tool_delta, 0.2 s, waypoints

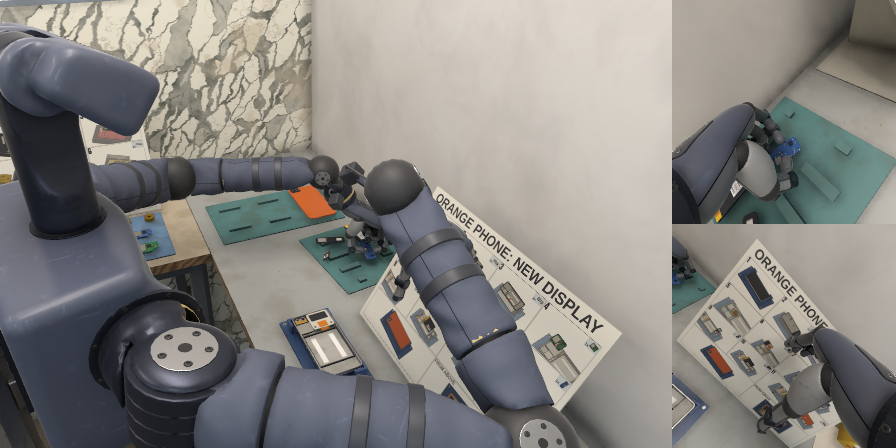R 149 512 648, 0 100 0, 78 0 63, 96, tips 15 -12 123, 21 106 124, 4 106 125, -13 107 122, -28 104 102. L 91 726 1001, 1 99 -14, -100 0 -10, 10, tips 17 -29 107, 18 -63 108, 6 -44 65, -10 -41 58, -22 -41 53. Base. Camera 749, 1 54 84, 100 -2 0

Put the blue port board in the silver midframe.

R500500500 L516533493503500481490t500499499i500504498m500500500r500500500l500500500 B500500500
